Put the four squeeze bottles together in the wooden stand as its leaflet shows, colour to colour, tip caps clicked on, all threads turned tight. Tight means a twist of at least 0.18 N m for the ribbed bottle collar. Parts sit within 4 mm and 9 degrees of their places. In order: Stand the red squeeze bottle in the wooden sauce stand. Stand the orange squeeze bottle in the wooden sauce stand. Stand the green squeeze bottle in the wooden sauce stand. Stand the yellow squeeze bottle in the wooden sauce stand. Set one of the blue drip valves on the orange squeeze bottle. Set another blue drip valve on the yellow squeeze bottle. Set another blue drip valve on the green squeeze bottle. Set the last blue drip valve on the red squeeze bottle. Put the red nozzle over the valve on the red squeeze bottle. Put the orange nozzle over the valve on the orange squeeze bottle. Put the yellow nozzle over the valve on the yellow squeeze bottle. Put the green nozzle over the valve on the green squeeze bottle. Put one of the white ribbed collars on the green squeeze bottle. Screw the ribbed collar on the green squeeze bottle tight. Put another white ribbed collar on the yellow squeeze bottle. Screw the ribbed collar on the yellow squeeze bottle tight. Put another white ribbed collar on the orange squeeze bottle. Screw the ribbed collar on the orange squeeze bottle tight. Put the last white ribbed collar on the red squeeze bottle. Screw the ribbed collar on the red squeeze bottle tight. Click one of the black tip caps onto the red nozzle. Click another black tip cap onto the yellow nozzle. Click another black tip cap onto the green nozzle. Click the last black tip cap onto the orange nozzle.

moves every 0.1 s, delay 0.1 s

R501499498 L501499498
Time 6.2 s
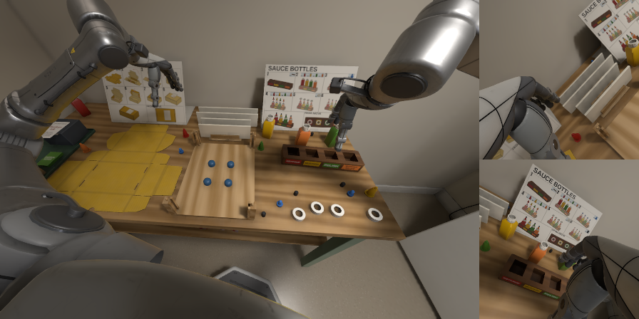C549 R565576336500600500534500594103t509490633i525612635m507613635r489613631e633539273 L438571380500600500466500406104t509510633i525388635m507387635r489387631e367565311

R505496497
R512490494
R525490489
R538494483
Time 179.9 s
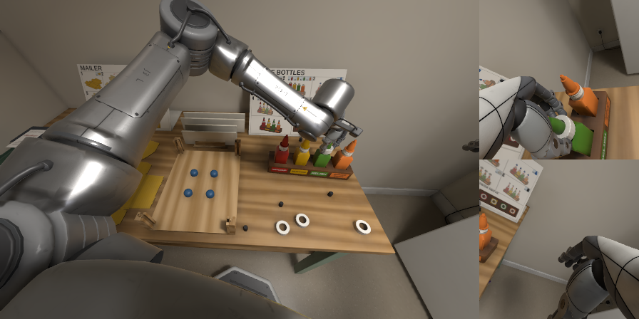C549 R641575306500600500534500594103t509490633i525612635m506613635r489613631e645527196 L577605350498600500409499459033t514475634i526427635m507425635r489455561e470522345

L499499502499537499500t503466489r500499499e502499499
L499499501499533499500t503466488e496533511
L499499500500536500500t503466488e494564517
L498499500499542500500t503466488e504576512
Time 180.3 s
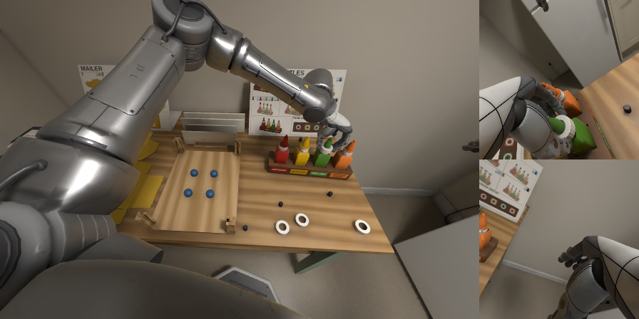C549 R641576306500600500534500594103t509490633i525612635m506613635r489613631e645527196 L577605351499600501401499512033t514475634i526427635m507425635r489454560e468532349

L498499500499545500500t503466488
L498500499499543500500t503466488
L499499498499537500500t504466489
L498499498499529501500t503467489
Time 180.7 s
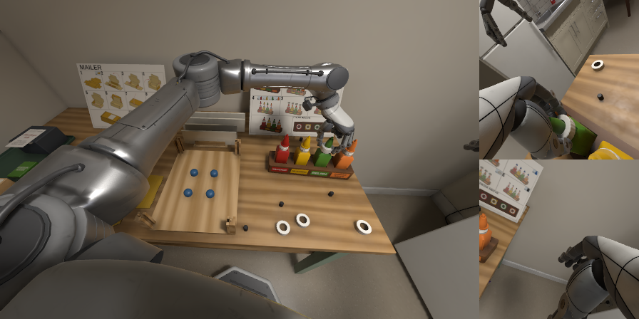C549 R641575305500600500534500594103t509490633i525612635m506613635r489613631e645527195 L577604351501600501426500567033t514475634i526425636m507426635r489454560e477549347

L498499499500519501500t503467489i497519494m499515494
L498499500500510501500t503467489
Lt503467489i498520494
Lt503468489m500514494
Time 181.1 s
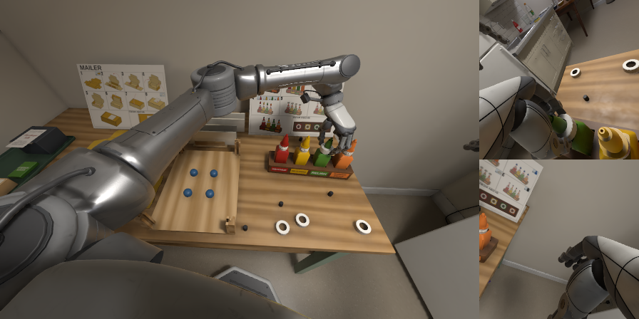C549 R641575305500600500534500594103t509490633i525612635m506613635r489613631e645527196 L577604351500600500442500582032t515474634i525424636m506427635r489454560e483551345

L498499499t503468489i499521494
Lt501480495i499513497m500509497
Lt500496500i499502500m500501500
Lt500501500i499499500m500499500
hold
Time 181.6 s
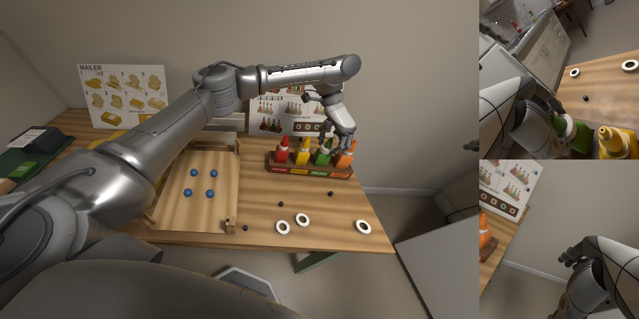C549 R641575306500600500534500594103t509490633i525612635m506613635r489613631e645527196 L577604351500600500442500582035t514475634i525422636m505425636r489454560e483551345

Li500500499m500499500
L498499499500501500500t500501500i500499500m500499500
Lt499503500i500496500m500496500
Lt499505500i500495500m501494500r500502504
Lt500503500i501497500r500503507
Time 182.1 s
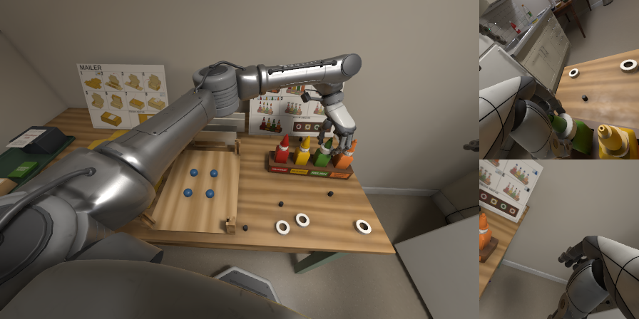C549 R641575305500600500534500594103t509490633i525612635m506613635r489613631e645527196 L577604351500600500443500582043t514479634i525418636m506421635r489454561e483551345

Lt500501500i501501500m501498500r500503507
L499494499t500502500i501500500m501498500r500501506
L498483498500499500500t499505500i500496500m500495500r500500504
L496473495500497500500t499507500i500493500m500493500r500499503
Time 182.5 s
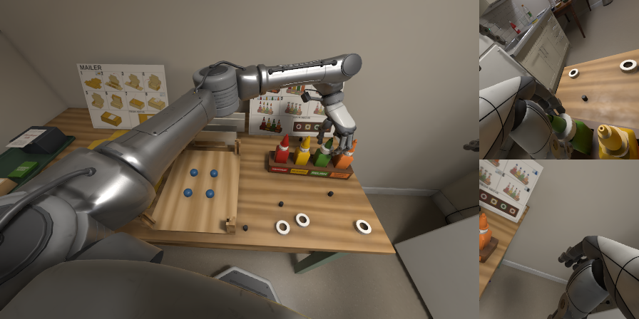C549 R641575305500600500534500594103t509490633i525612635m506613635r489613631e645527195 L577603351500600500443500582047t513481634i526418636m507418636r489457569e483549345

L492470487500494500500r500500502e486481505
L488474479500491500500r500500501e474480507
L482484469500488500500
L478496462500486500500
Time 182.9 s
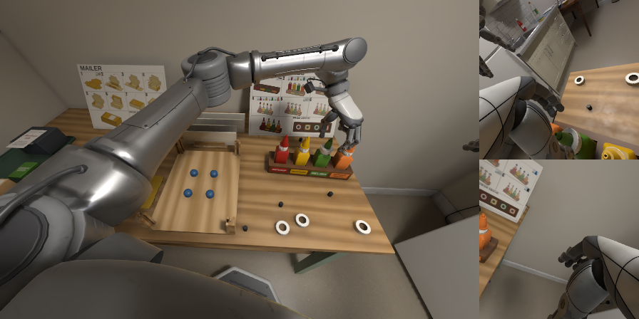C549 R641575305500600500534500594103t509490633i525612635m506613635r489613631e645527196 L574592345499600500435499576059t512487634i526411636m507411636r489457571e473542348

L477505458500484499500
L477511457499482499500e466486505
L477515458499482499500
L478516459499482500500
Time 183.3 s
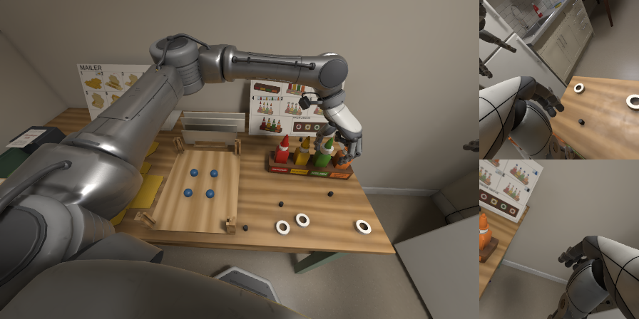C549 R641575305500600500534500594103t509490633i525612635m506613635r489613631e645527196 L565595328500600501419499559059t512487634i526411636m507411636r489457571e458535351

L478517459499482500500
L479518460499482499500
L478521460499483499500e490520504
L479526461499483500500
